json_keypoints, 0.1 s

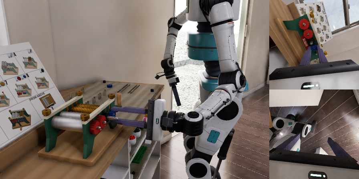R 163 -278 616, -30 14 -94, 4 -99 -16, 128. L 397 495 845, 98 -17 0, -4 -22 97, 27. Base. Camera 214 1255 1175, 14 -94 -30, -99 -14 -2
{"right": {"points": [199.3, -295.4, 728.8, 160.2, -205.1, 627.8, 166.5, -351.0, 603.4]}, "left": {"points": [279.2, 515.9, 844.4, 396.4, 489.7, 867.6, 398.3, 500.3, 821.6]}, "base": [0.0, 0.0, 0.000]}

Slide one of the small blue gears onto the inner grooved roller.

{"right": {"points": [199.2, -295.5, 728.7, 160.1, -205.2, 627.8, 166.4, -351.1, 603.4]}, "left": {"points": [279.2, 516.0, 844.6, 396.3, 489.0, 852.6, 398.4, 501.0, 836.7]}, "base": [-0.1, 0.0, 0.001]}
